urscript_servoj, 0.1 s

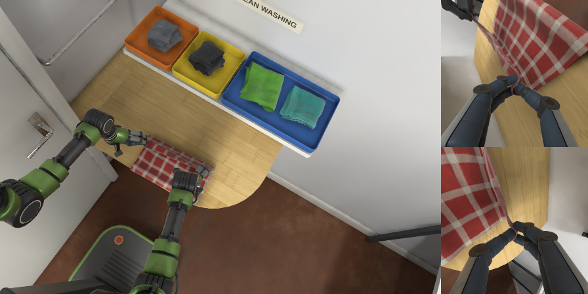R joints -17 -1 81 -4 -72 24, 544 -128 109, 74 -8 -66, 66 -7 75, 0, tips 0 -5 146, 12 6 148, -12 4 146. L joints 3 0 79 7 -75 -58, 522 144 108, 45 -60 -66, -40 53 -75, 0, tips 0 5 146, 12 -3 148, -12 -5 148. Torso joints 841. Base. Camera 208 -242 1284, 37 9 -93, 50 -86 11
servoj([-0.3019, -0.0256, 1.4208, -0.0648, -1.2595, 0.4247]) # right
rq_move(255) # right
set_thumb([0.000, -0.005, 0.146]) # right
set_index([0.012, 0.006, 0.148]) # right
set_middle([-0.012, 0.004, 0.146]) # right
servoj([0.0537, 0.0033, 1.3865, 0.1286, -1.3074, -1.0122]) # left
rq_move(255) # left
set_thumb([0.000, 0.005, 0.146]) # left
set_index([0.012, -0.003, 0.148]) # left
set_middle([-0.012, -0.005, 0.148]) # left
set_torso([0.841])
set_base([0.000, 0.000, 0.0000])

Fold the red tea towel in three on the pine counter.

servoj([-0.3076, -0.0553, 1.4202, -0.0602, -1.2373, 0.4308]) # right
set_thumb([0.000, 0.013, 0.137]) # right
set_index([0.012, -0.012, 0.140]) # right
set_middle([-0.012, -0.008, 0.141]) # right
servoj([0.0457, -0.0242, 1.3845, 0.1184, -1.2791, -1.0054]) # left
set_thumb([0.000, -0.013, 0.137]) # left
set_index([0.012, 0.013, 0.140]) # left
set_middle([-0.012, 0.010, 0.140]) # left
set_base([0.000, 0.000, 0.0002])
